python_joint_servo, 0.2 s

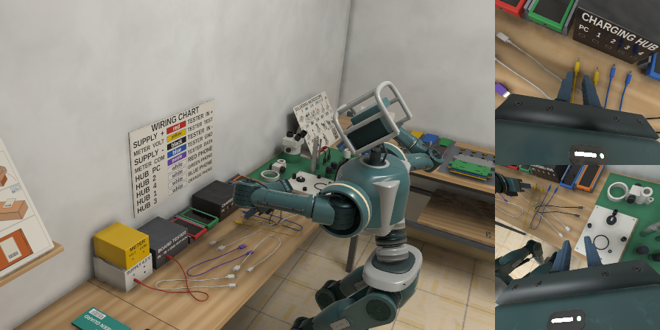R joints 116 119 -82 130 -64 82 -20, 292 -390 259, 54 39 -74, 59 -81 -1, 26. L joints 92 19 -111 112 -136 84 112, 489 50 59, 66 11 -75, 16 -99 0, 19. Torso joints 296. Base. Camera -373 1526 1087, 46 -78 -43, -85 -53 4
right.servo_j([2.027, 2.084, -1.437, 2.269, -1.114, 1.437, -0.343])
right.gripper.move(0.026)
left.servo_j([1.607, 0.329, -1.930, 1.948, -2.381, 1.462, 1.951])
left.gripper.move(0.019)
torso.move(0.296)
base.move(0.000, 0.000, 0.000)

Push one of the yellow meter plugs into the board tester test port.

left.servo_j([1.591, 0.329, -1.938, 1.911, -2.396, 1.433, 1.935])
